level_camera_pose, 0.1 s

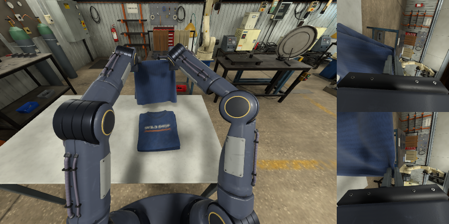R 16 236 707, -10 40 91, -5 -92 40, 7. L -193 236 684, -10 41 90, -5 -91 41, 4. Base. Camera 1468, 0 68 73, 100 0 0
R504559427490540591495408540007 L452559421490541590495409541004 B500500500

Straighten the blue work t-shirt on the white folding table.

R504559427490540591495408540008 L452559421490541591495409541001
